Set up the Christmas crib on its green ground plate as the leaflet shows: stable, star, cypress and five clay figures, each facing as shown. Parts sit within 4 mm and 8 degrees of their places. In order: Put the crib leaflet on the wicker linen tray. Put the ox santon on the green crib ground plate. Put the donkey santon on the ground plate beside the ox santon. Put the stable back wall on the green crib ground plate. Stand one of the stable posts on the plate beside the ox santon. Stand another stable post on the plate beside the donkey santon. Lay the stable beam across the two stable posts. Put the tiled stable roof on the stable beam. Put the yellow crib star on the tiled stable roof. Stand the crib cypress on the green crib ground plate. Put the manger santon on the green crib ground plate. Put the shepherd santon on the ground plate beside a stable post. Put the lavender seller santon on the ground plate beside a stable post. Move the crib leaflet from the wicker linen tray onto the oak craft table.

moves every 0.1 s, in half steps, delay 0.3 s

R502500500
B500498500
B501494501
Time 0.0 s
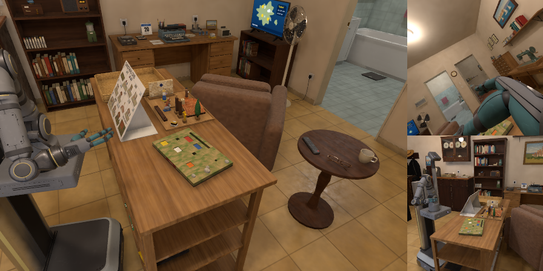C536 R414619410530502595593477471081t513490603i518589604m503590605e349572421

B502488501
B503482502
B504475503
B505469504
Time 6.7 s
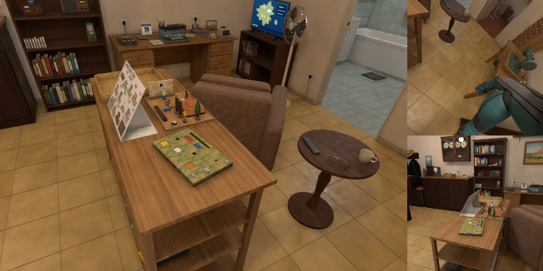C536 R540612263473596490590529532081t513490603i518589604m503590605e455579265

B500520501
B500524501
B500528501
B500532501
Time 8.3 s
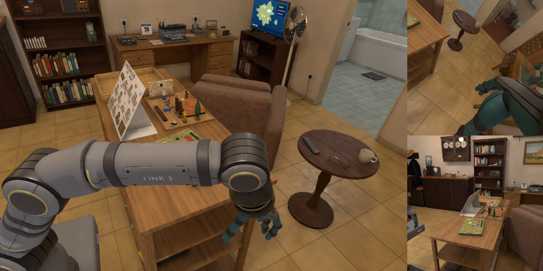C536 R519612319473596489589529534081t513490603i518589604m503590605e434579320

B500569503
B500571502
B500572503
B500574503
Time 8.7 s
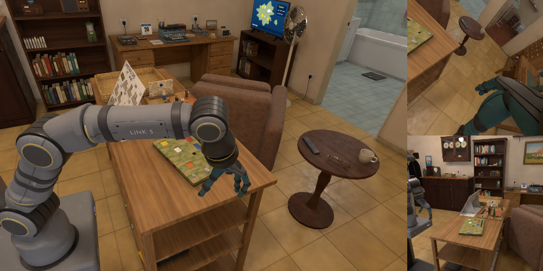C536 R508612347473596489589529535081t513490603i518589604m503590605e423579347

B500575503
B500576503
B500576503
B499576503
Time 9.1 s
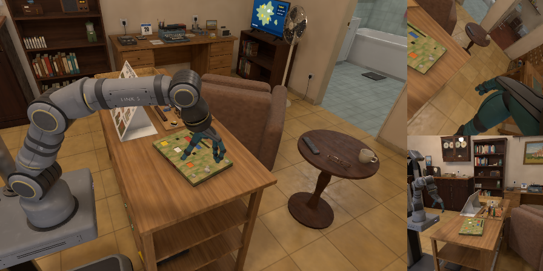C536 R496612377473596489589529535081t513490603i518589604m503590605e411579376

B499576503
B500576503
B500576503
B500575503
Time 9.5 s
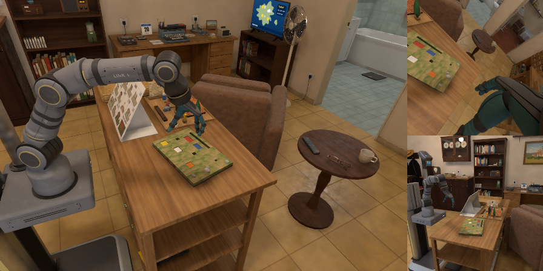C536 R483612409473596489589529536081t513490603i518589604m503590605e398579407

B500575504
B500574504
B499572503
B499570502
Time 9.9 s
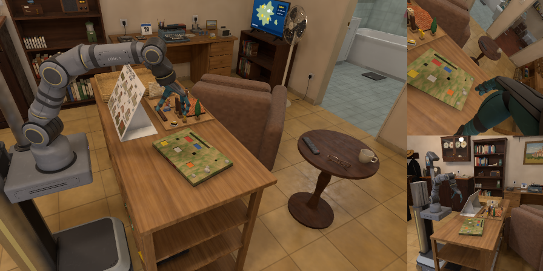C536 R469612440473596488588529537081t513490603i518589604m503590605e385579437

B500569503
B500567503
B500565503
B500563502
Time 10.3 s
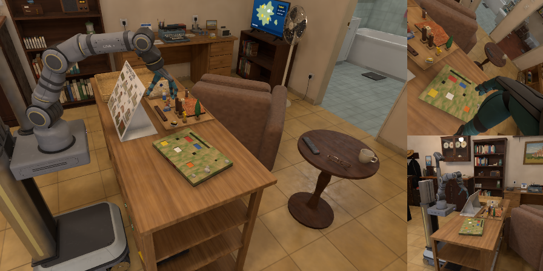C536 R456612470473596488588529538081t513490603i518589604m503590605e371579466

B500560502
B500557502
B500555503
B500552503
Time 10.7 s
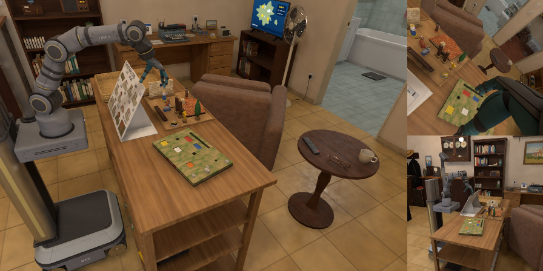C536 R445612497473596488588529538081t513490603i518589604m503590605e360579492

B500548502
B500545501
B500542502
B500538502
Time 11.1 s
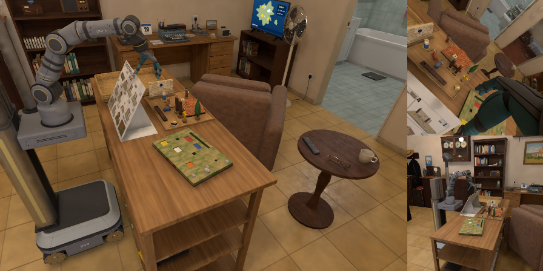C536 R434612519473596488587529539081t513490603i518589604m503590605e350579514

B500534501
B500530501
B500527501
B500523501
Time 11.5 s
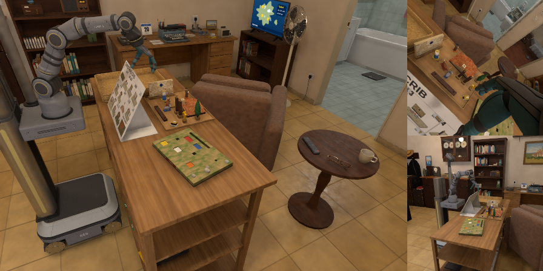C536 R426612537474596487587529540081t513490603i518589604m503590605e342579531

B500519501
B500515501
B500510500
B500506500
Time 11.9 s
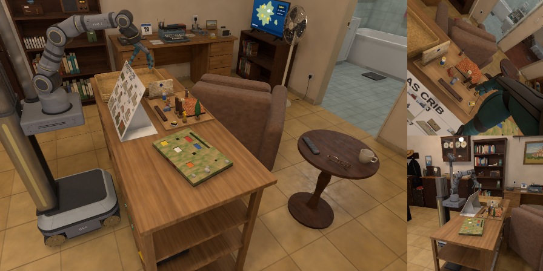C536 R421612548474596487587529540081t513490603i518589604m503590605e336579542

hold
hold
hold
R485524523495498512500t500503501i500497501m500497500
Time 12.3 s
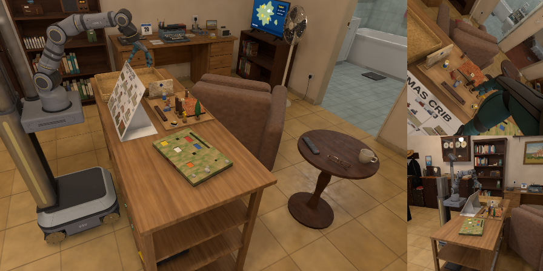C536 R419612552474596487587529540081t513490603i518589604m503590605e334579546

R473548544490498525500t500509501i500491501m500491500
R464568540486498531500t500512501i500489501m500488500
R465572518486498531500t500512500i500488500m500488500
R466572498t500511500i500490500m500488500
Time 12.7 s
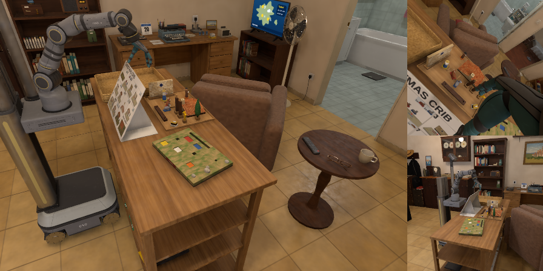C536 R419612553473595487586530540081t513490603i518588604m503589605e334579547

R467566488495500512500t500511500i500489500m500488500
R471556486t500513500i500489500m500488500
R477544487t500512500i500489500m500488500
R486528493t500510500i500489500m500489500
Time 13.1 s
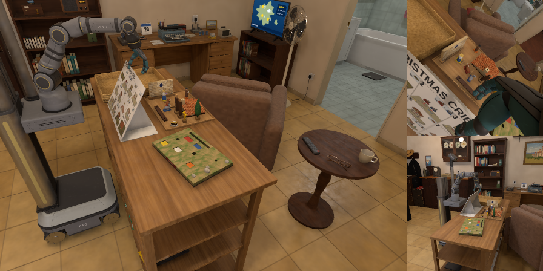C536 R413623557458589480580546538057t513504605i518574606m504574605e335579549

Rt500505500i500494500m500495500
Rt500503500i500496500m500496500
Rt500504500i500495500m500495500
Rt500505500i500494500m500495500
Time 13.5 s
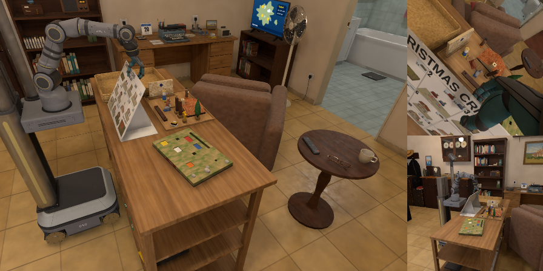C536 R409631555456588479579548538029t513518605i518560606m504559605e332577549

Rt500505500i500493500m500494500
Rt500506500i500493500m500494500
Rt500505500i500493500m500494500
Rt500506500i500493500m500494500
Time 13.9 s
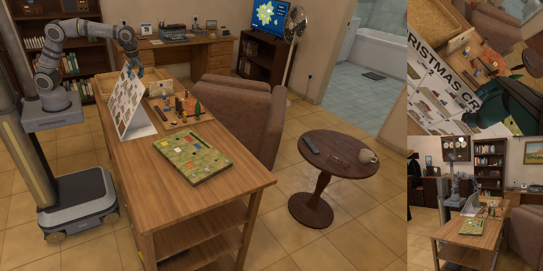C536 R408632555456588479579548538018t513523605i518554606m504554605e331577549

Rt500506500m500494500
Rt500506500i500498499
Ri500500499m500499499
Rt501513495i499490496m500495497
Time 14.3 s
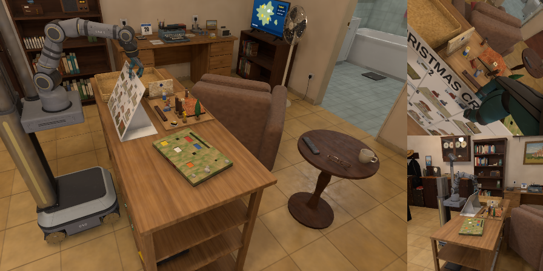C536 R408632555456588479579548538005t513529605i518546606m504547606e331577549

Rt503524488i498481492m501491495
Rt504531481i497475487m501487492
Rt504530482
Rt504531482m500488493
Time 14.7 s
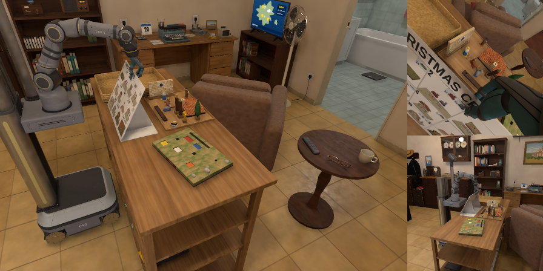C536 R408632555456588479579548538000t513533605i518545606m503545606e331577549

hold
hold
hold
hold
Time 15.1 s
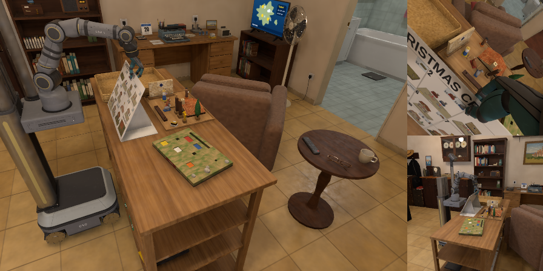C536 R408632555456588479579548538000t513534604i518543606m503543605e331577549

R502498500
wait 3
R500492500
R498488498
hold
R498492498
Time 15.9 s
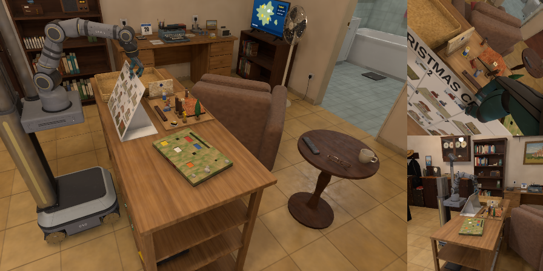C536 R408632555456588480579548538000t513534604i518543606m505543605e331577549

hold
hold
hold
R486490495502498494500
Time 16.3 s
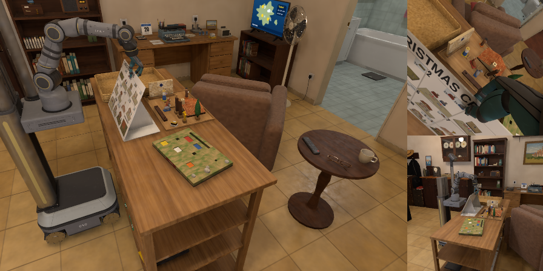C536 R408630555456588480579548538000t513534604i518543606m505543605e331577549

R469480486505498486500
R448470477511498477500
R436466470514500473500
R428464464516500471500
R426462463514500471500
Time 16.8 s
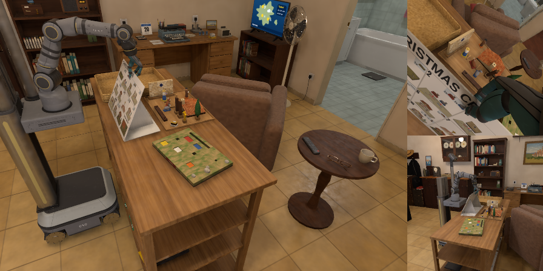C536 R407630554459589480580546538000t513533604i518543606m505543605e328575548

R440450470510500475500
R459434481509500483500
R477416491
R488404501t505531482i497478488
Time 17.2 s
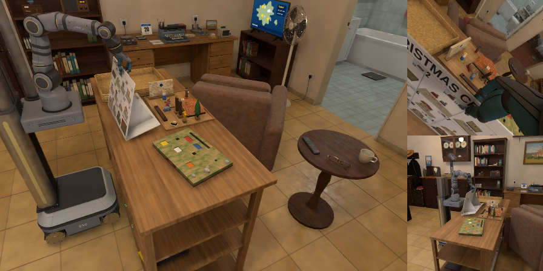C536 R396624549474596487586529542000t513533604i518542605m505543605e309570547

R487404519
R482412537500500500500
R474434560
R467454576
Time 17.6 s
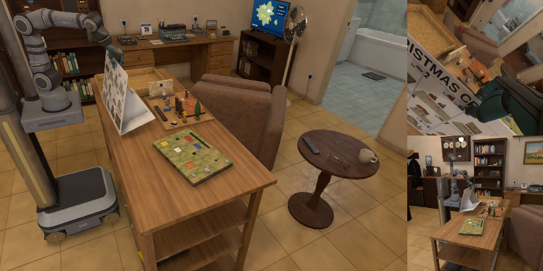C536 R391613547481598491588521543000t513533604i518542605m505544605e301570548

R461474589
R458484595
R458490597
R458494597
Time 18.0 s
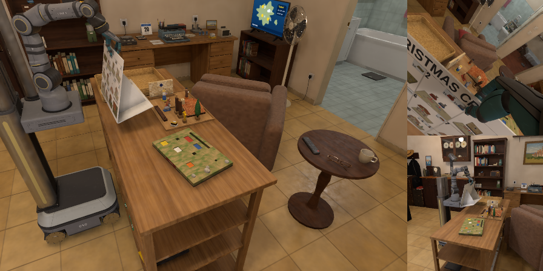C536 R387601555481598491588521543000t513534604i518543606m505544605e299570548

R458494595
R458496595
R458496595
R458498597
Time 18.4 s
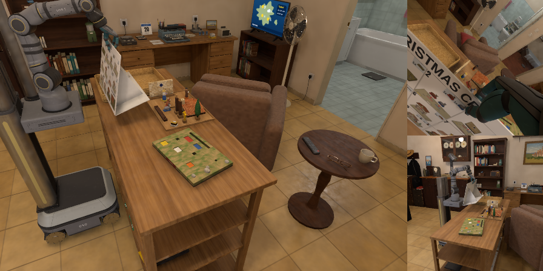C536 R381600570481598491588521543000t513534604i518543606m505544605e294570549

R456498597500498500500
R456498597
R458498595
R458498595
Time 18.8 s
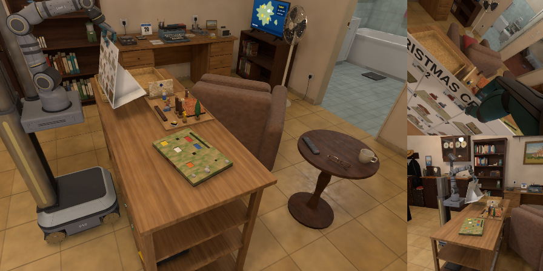C536 R374599585481598491588521543000t513534604i518543606m505544605e291571550

R458498595
R458498595
R458498595
R458500597
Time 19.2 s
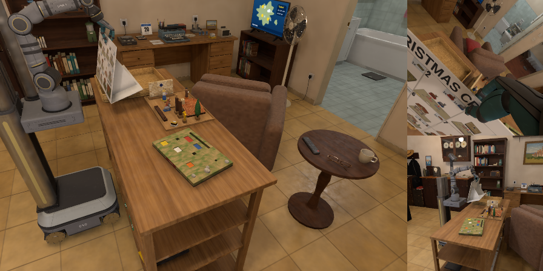C536 R367599600481598490588521543000t513534604i518543606m505544605e291571550

R458500597
R456500597
R458500595t506531482
R458502595
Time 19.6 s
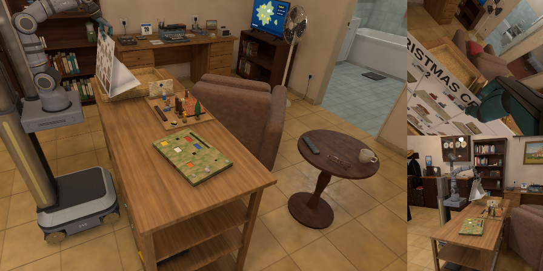C536 R360599616481598490588521543000t513534604i518543606m505544605e295570552

R460506591
R463510584
R470514566
R479518547e538512524
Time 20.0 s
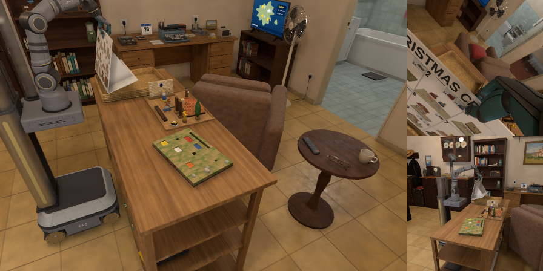C536 R353600631481598490588521543000t514534604i518543606m505544605e305570555

R488514527
hold
hold
hold
